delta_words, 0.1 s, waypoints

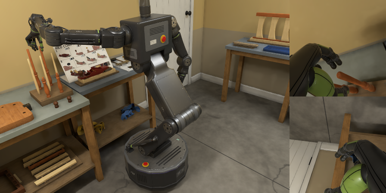R 144 945 1728, -13 -4 99, -20 98 2, 70, tips 15 5 124, 24 89 125, 6 90 126, -10 40 66, -22 39 60. L -742 372 1450, 2 100 3, 87 0 -49, 46, tips 15 -16 124, 24 -77 125, 6 -77 125, -10 -40 65, -22 -39 59. Base. Camera 1443, -3 48 88, 100 7 0

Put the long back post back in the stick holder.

R right 0 tipaway 0 close 1t500500500i500500500m500500500r500500500l500500500 L right 2 up 1 tipnear 1 cw 1 close 11t500489500i500509500m500510500r500500500l500500500 B500500500
